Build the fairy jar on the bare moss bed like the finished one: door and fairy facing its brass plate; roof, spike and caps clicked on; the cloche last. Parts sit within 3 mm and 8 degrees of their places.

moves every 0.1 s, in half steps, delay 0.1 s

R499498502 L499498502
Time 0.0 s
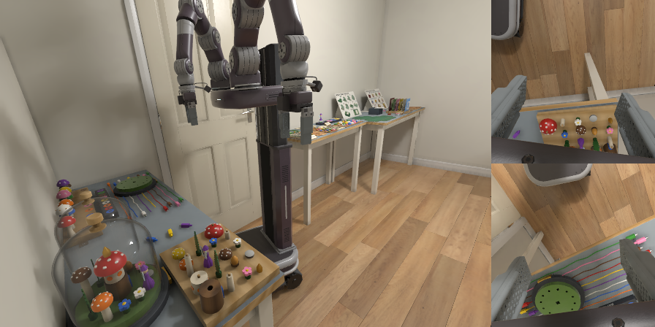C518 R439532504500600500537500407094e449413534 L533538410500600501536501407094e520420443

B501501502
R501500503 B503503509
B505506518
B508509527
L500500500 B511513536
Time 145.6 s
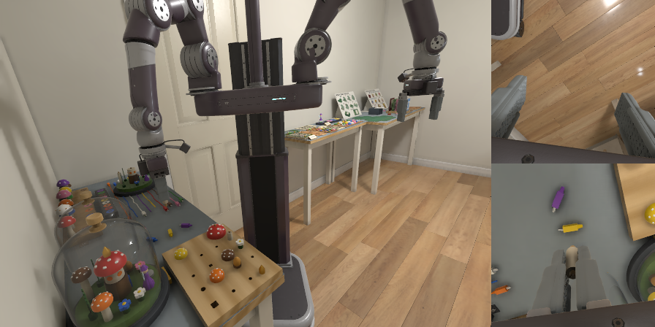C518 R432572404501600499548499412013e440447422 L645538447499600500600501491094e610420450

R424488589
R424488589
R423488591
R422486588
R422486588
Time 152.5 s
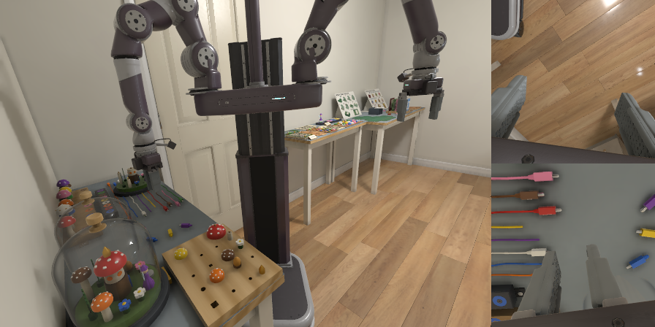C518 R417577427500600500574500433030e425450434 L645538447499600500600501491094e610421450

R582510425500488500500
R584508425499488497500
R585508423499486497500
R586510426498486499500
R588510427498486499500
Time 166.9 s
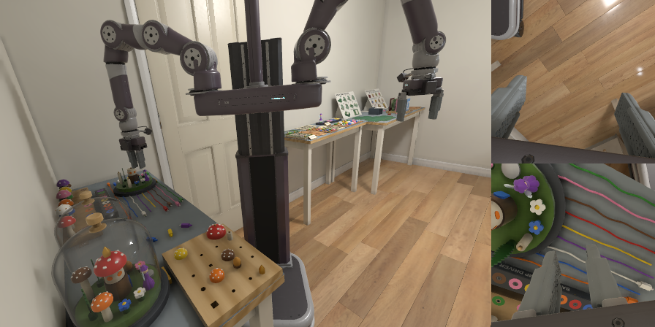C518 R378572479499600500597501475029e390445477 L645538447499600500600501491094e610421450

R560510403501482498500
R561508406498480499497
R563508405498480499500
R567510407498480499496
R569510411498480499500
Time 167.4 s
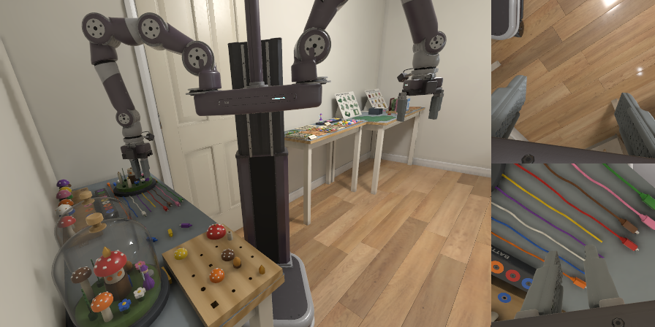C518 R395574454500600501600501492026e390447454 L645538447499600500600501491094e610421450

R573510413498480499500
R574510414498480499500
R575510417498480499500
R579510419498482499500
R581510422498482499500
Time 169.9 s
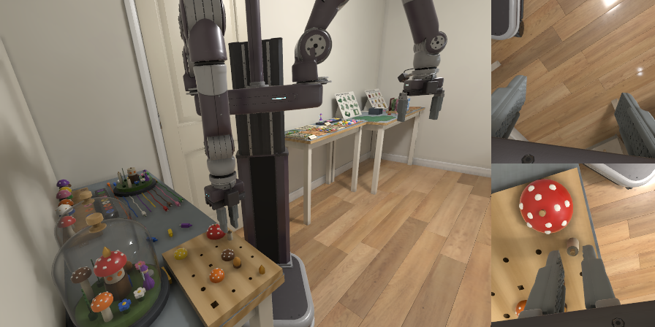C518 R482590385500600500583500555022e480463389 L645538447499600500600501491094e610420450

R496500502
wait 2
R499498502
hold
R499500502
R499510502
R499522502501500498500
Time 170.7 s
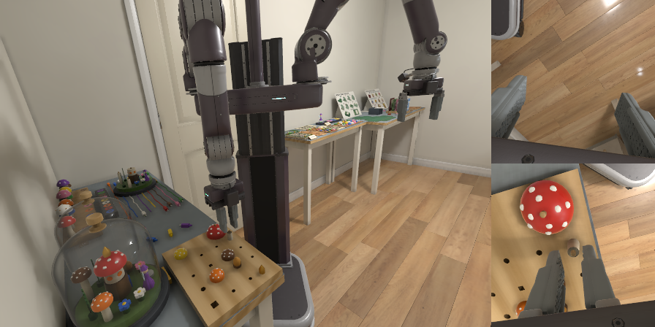C518 R482590385500600500583500555022e480463389 L645538447499600500600501491094e610420450

R499528502
R498528503
R498522503
R499514502
R499506502
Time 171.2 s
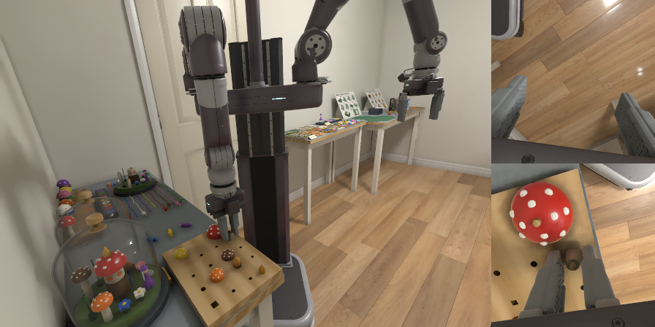C518 R482597385500600500583500555022e479469388 L645538447499600500600501491094e610420450

R499500502500500500500
hold
R497500501500500500493
hold
R499498502500500500494
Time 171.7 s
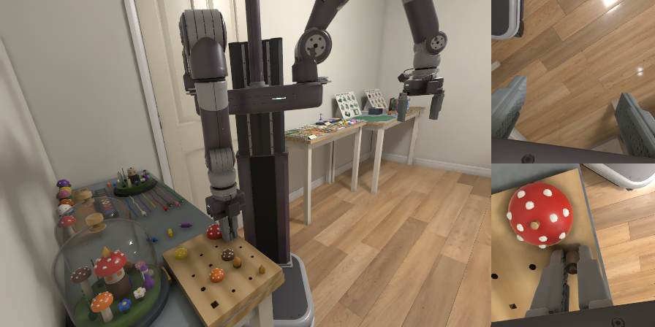C518 R482598385500600500583500555015e479470388 L645538447499600500600501491094e610420450

R500498500
hold
hold
R499498502500500500495
R499498502500500500504
hold
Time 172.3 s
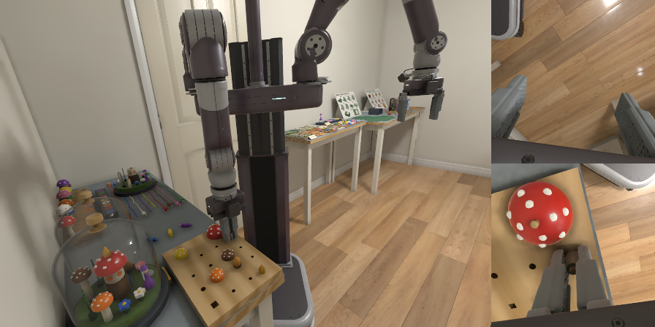C518 R482598385500600501583500555013e480470388 L645538447499600500600501491094e610420450

hold
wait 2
R499480502
R497458501
R496436502
R494422506
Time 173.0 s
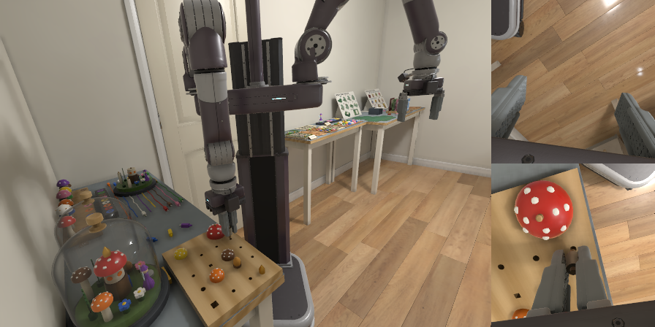C518 R482592385500600500583500555013e480466388 L645538447499600500600501491094e610420450

R487424511500502500500
R472436516500504500500
R450456526502506501500
R429472537502508501500
R413484548500512500500
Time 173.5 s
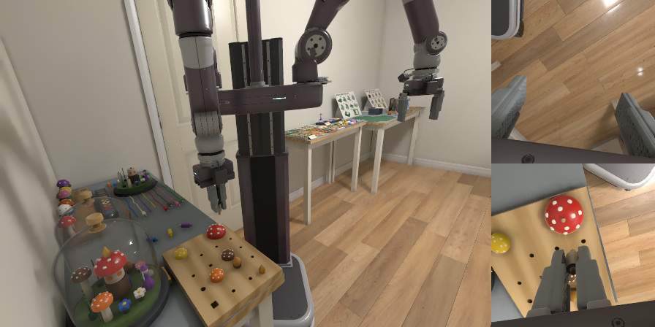C518 R474575389500600500585500553013e474449391 L645538447499600500600501491094e610420450

R405490555500514500500
R401492560502514501500
R402492563501512503500
R404492564501512503500
R406492565501514503500
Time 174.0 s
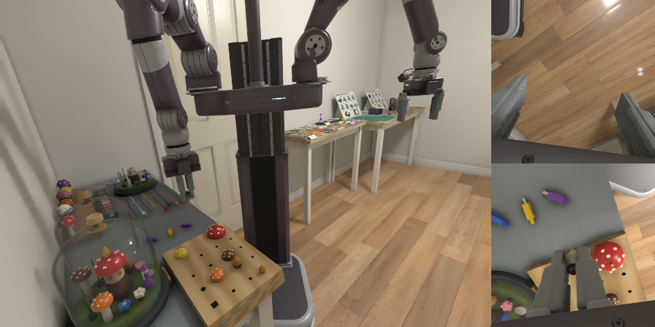C518 R449573403501600500590499543013e449446394 L645538447499600500600501491094e610421450

R407492566501514503500
R407492570502514501500
R409492571502514501500
R410492572501514503500
R412492573501514503500
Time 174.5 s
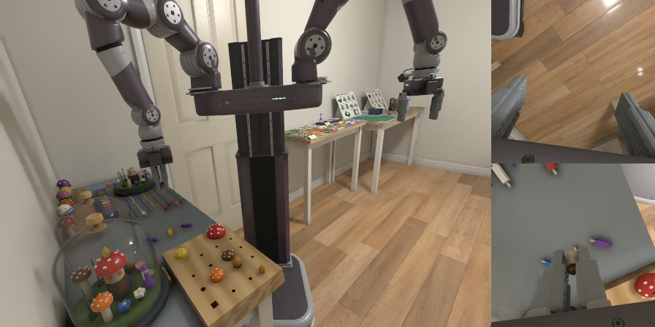C518 R425570420501600499595499531013e418444410 L645538447499600500600501491094e610421450

R413492576502514501500
R415492577502514501500
R416492578503514502500
R419492578503514502500
R422492580502514501500
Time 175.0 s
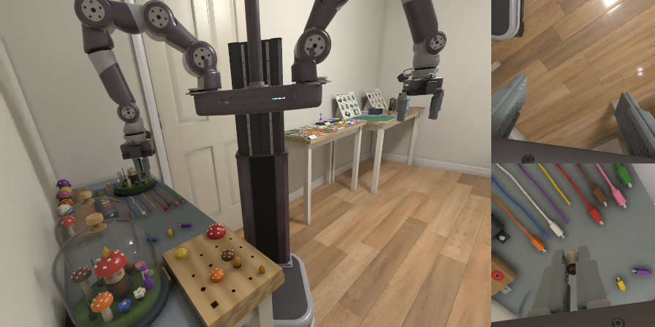C518 R402568440500600500598500519013e399441437 L645538447499600500600501491094e610421450

R423492582502514501500
R425492583502514501500
R424492585502514501500
R428492585500514500500
R429492588500514500500
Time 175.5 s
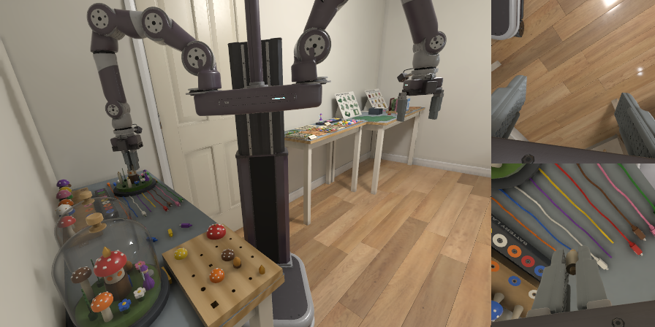C518 R382566462500600500600500506013e393440461 L645538447499600500600501491094e610421450

R431492592502514501500
R433492593502514501500
R433492593502514501500
R438492593502512501500
R440492593502512501500
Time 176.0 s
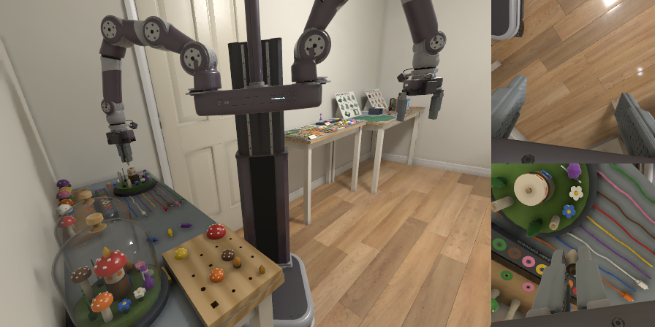C518 R364564485500600499600500493013e392442479 L645538447499600500600501491094e610421450

R443492592502512501500
R447494589502512501500
R455500576502512501500
R464512560502510501500
R474534543
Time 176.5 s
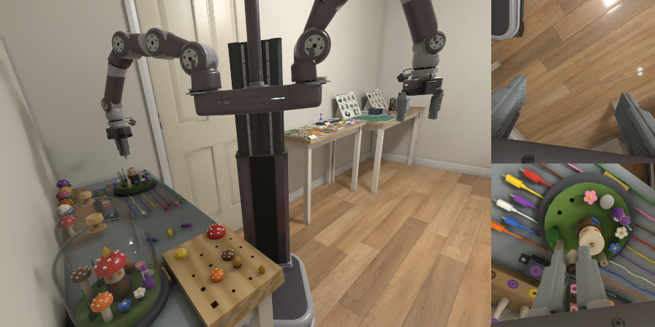C518 R350563508500600499598500483013e392451492 L645538447499600500600501491094e610421450

R485556526
R494568510502502501500
R496570502
R498570499
R501566498
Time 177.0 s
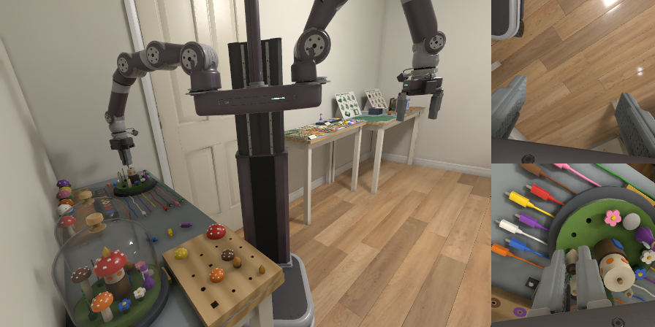C518 R347579513500600500598500480013e390468495 L645538447499600500600501491094e610421450

R502552497499500502500
R502538497
R501520498
hold
hold
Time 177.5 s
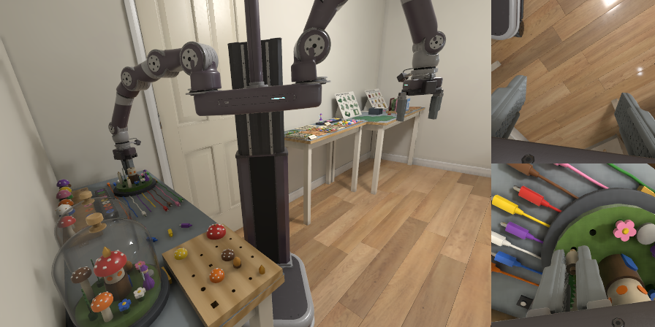C518 R347590513500600499598500480013e390481496 L645538447499600500600501491094e610421450

hold
hold
hold
R503498495
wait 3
R499506497
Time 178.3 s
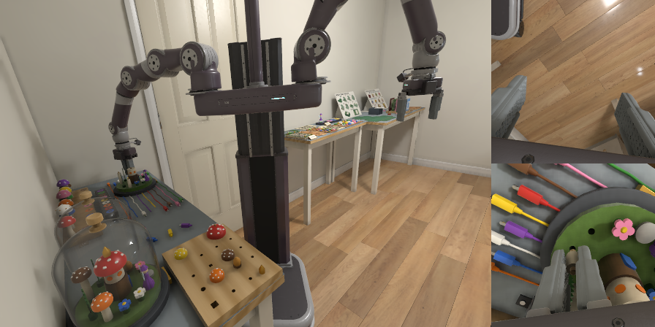C518 R347590512500600499598500480013e390480495 L645538447499600500600501491094e610421450

R499512497
R499516497
R501516498
R501512498
hold
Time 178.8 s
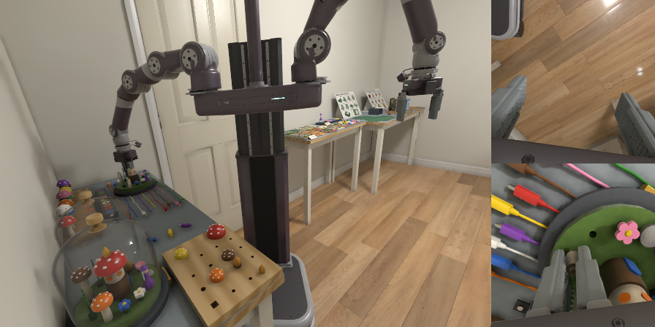C518 R347593512500600499598500480013e390484495 L645538447499600500600501491094e610421450

hold
hold
R501504498
R501508498500500500510
R501506498500500500508
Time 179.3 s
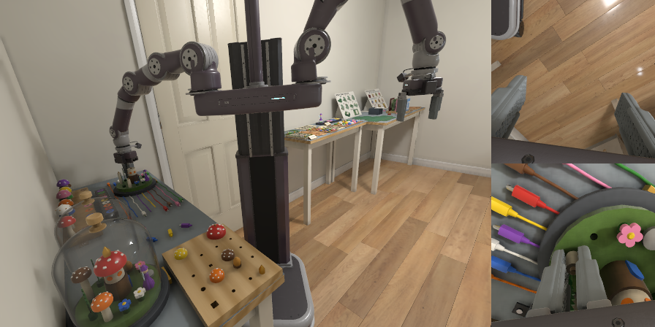C518 R347595512500600499598500480013e391485495 L645538447499600500600501491094e610421450

hold
hold
R501494498
R501478498
R499458497
R499432497
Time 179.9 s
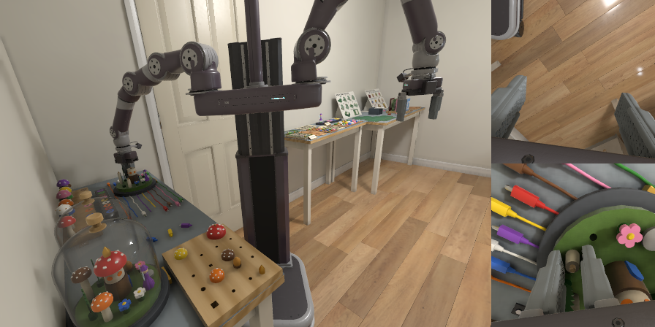C518 R347593512500600499598500480021e391484495 L645538447499600500600501491094e610421450

R502416497
R503410495
R509416489
R516436477
R528458461
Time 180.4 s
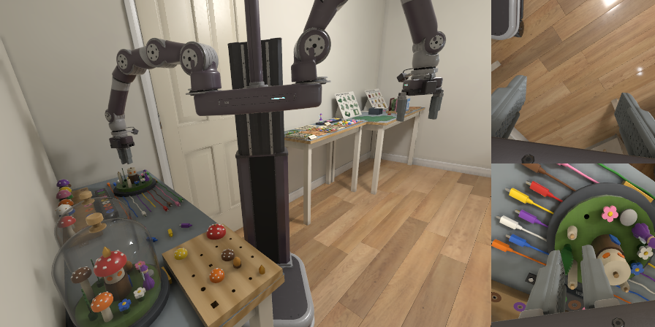C518 R348573512499600500598501480021e390463495 L645538447499600500600501491094e610421450

R541480438
R556494422501498498500
R565504411
R567508407
R570510406498498499500
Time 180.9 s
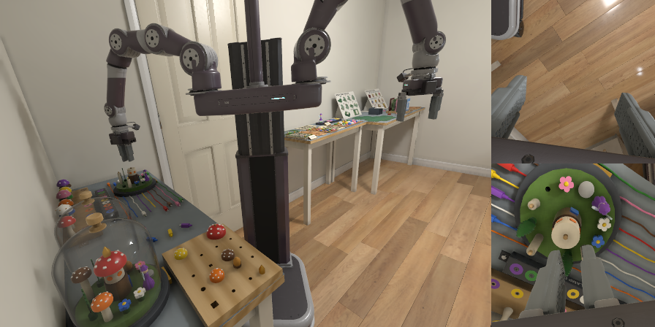C518 R360568496499600500598501481021e392449486 L645538447500600500600500491094e610421450

R570510409
R570510409e493486442 Le498500499
R571510407500498500520
R570510409
R572510410
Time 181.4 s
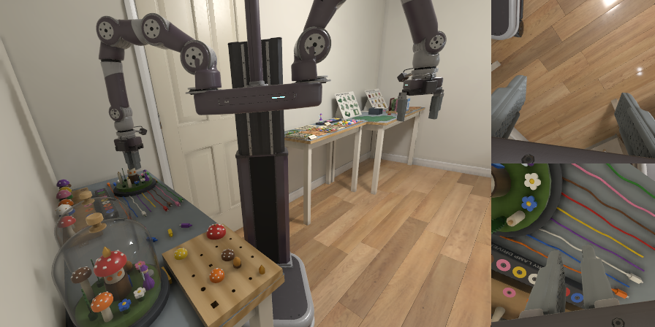C518 R379571472499600500598501483033e391444471 L645538447499600500600501491094e610421450

R572508410
R574510411498498499500
R574510411
R575512412
R575512412498498499500
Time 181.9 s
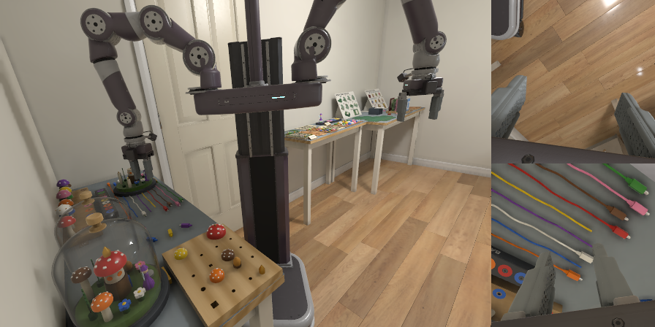C518 R398573449499600501599501484041e394446448 L645538447499600500600501491094e610421450

R577510413
R577510413498498499500
R577510413
R578510416
R578510416497498498500
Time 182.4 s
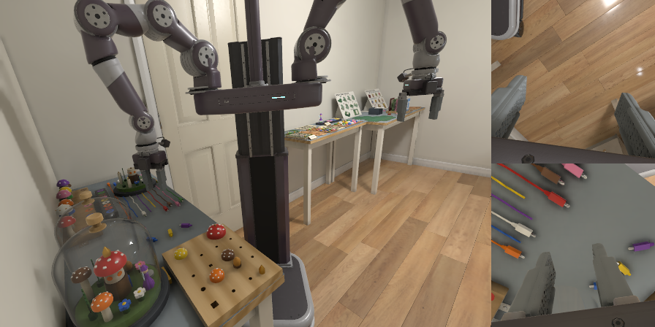C518 R419576426499600501599501485041e409450417 L645538447500600500600501491094e610421450

R580510417
R581510415499498497500
R580510417499498497500
R580510417
R581510418
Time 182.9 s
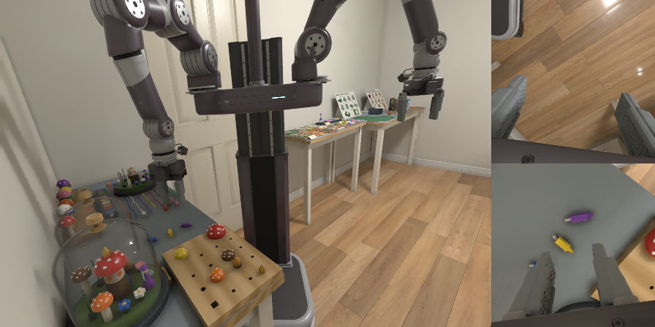C518 R441579405499600501599501486041e437452396 L645538447499600500600501491094e610421450

R581510418498498499500
R580510420
R581510422499498497500
R580512424499498497500
R573512427
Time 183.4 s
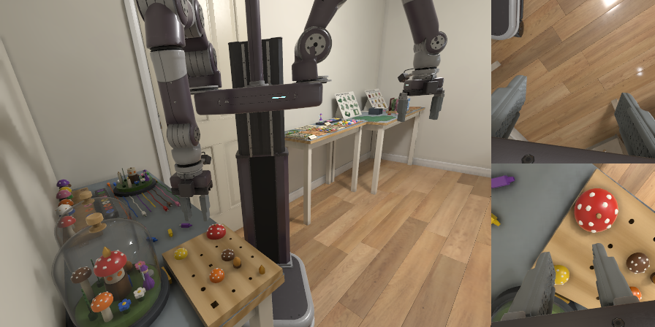C518 R463582384499600501599501488041e462454389 L645538447499600500600501491094e610421450

R564512436
R555514447498498499500
R541514462
R529510475
R515504486
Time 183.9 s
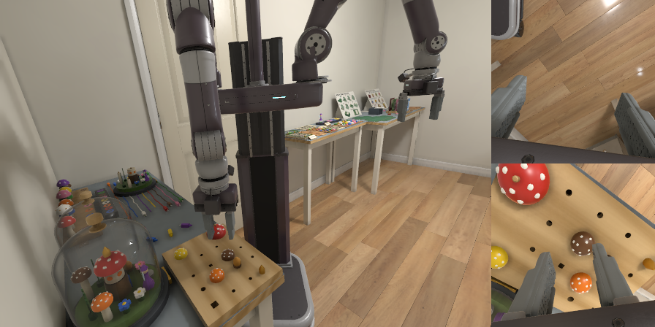C518 R480586370500600501599501489041e475461388 L645538447499600500600501491094e609421450

hold
hold
hold
hold
hold
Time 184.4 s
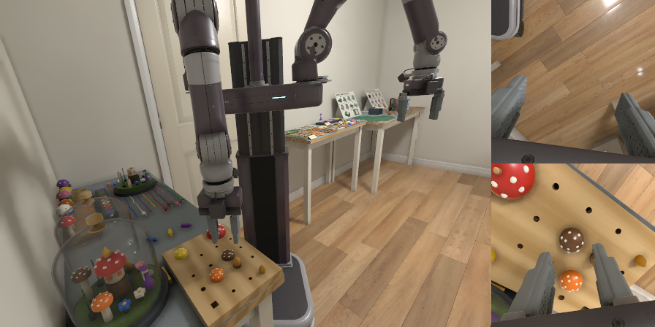C518 R482586368500600501599500489041e476462388 L645538447499600500600501491094e609421450

R495498504
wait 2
R498500503
hold
R499500502
R499514502
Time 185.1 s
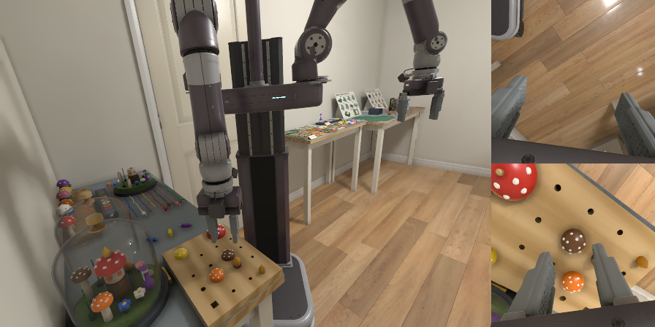C518 R481586368500600501599500489041e476462388 L645538447499600500600501491094e609421450

R499532502
R499544502
R499548502
R499540502
R499526502
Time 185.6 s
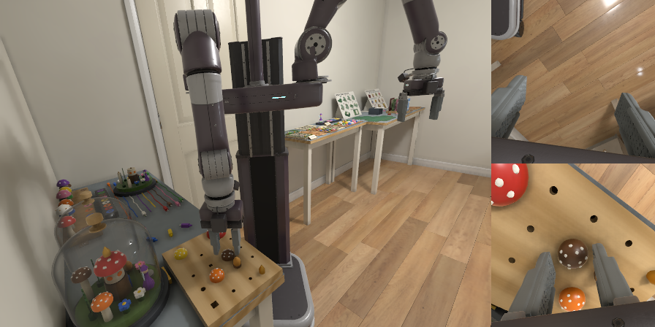C518 R481596368500600501599500489041e476471387 L645538447499600500600501491094e609421450

R499512502
hold
hold
R496500502500500500460
hold
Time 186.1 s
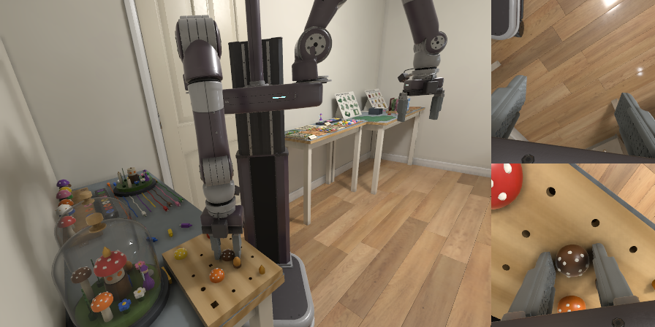C518 R482599368500600501599500489040e476474387 L645538447499600500600501491094e609421450

R499498502
hold
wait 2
R499480502
R496460502
R495438504
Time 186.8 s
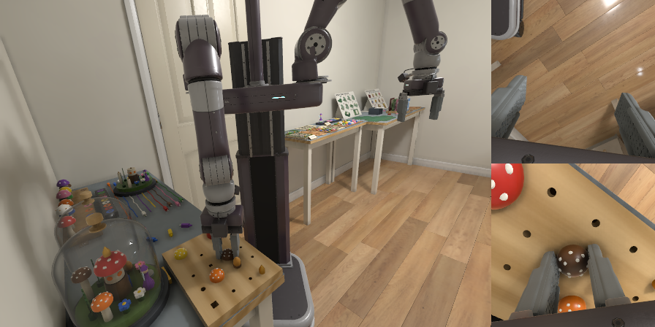C518 R481598368500600501599500489033e476473387 L645538447499600500600501491094e609421450

R491430511
R479438520500502500500
R463452534500504500500
R445468553502506501500
R430480568502508501500
